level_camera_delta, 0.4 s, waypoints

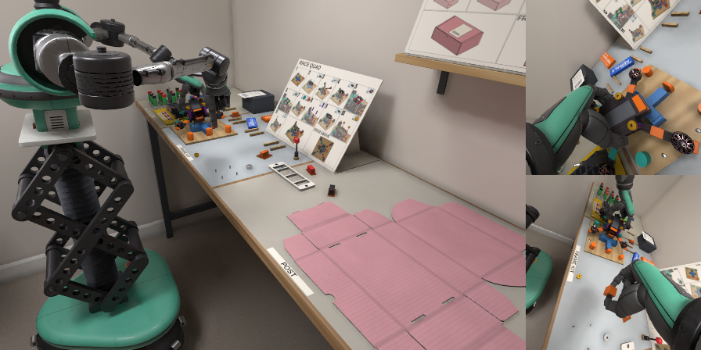R -153 353 1024, 1 100 0, -13 0 99, 13, tips 15 28 124, 15 66 125, 7 45 64, -10 43 57, -21 41 52. L -271 403 1352, -1 100 6, -94 1 -33, 60, tips 15 -4 125, 24 -82 125, 6 -75 124, -10 -43 56, -22 -42 51. Base. Camera 494, 0 47 88, 100 1 0

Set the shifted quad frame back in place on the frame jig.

R500500500500500500487t502508498i501492498m500500500r500500500l500500500 L504492501488496511485t501478499i499511499m500505499r500501500l501500501 B500500500
